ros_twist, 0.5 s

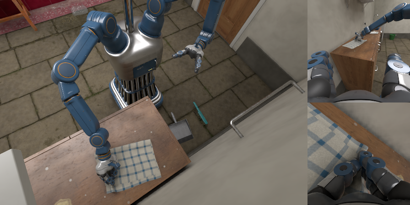R 690 -486 825, 79 -23 -57, 13 -85 51, 0, tips 0 -3 115, 16 6 119, -16 12 121. L 394 127 996, 38 -92 -7, -93 -38 -3, 115, tips 0 72 116, 15 -71 117, -15 -71 117. Camera 742 -346 1675, -31 26 -91, 52 85 7

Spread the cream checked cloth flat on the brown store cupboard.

right_twist: {linear: {x: -0.021, y: 0.006, z: 0.079}, angular: {x: 0.00, y: 0.00, z: 0.00}}
right_gripper: {position: 0.000}
right_thumb: {thumb_x: 0.000, thumb_y: 0.000, thumb_z: 0.000}
right_index: {index_x: -0.001, index_y: -0.004, index_z: -0.003}
right_middle: {middle_x: -0.001, middle_y: -0.003, middle_z: -0.002}
left_twist: {linear: {x: 0.000, y: 0.000, z: 0.000}, angular: {x: 0.00, y: 0.00, z: 0.00}}
left_gripper: {position: 0.115}
left_thumb: {thumb_x: 0.000, thumb_y: 0.000, thumb_z: 0.000}
left_index: {index_x: 0.000, index_y: 0.000, index_z: 0.000}
left_middle: {middle_x: 0.000, middle_y: 0.000, middle_z: 0.000}
